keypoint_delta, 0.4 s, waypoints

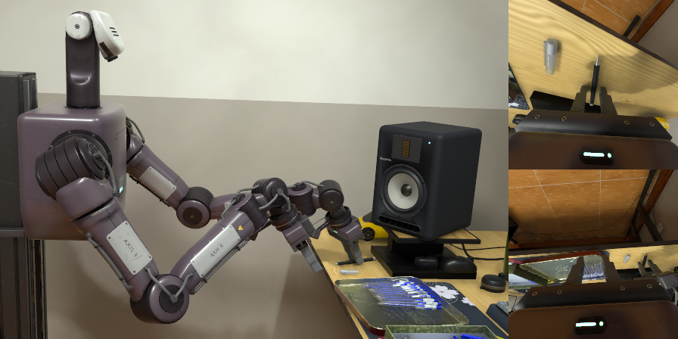R 165 500 1305, 56 83 6, -11 0 99, 34. L 303 555 1504, 43 88 19, -41 0 91, 24. Camera 570, 1 21 98, 100 -4 0

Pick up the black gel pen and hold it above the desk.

R500500500 L500500500510500478490500521
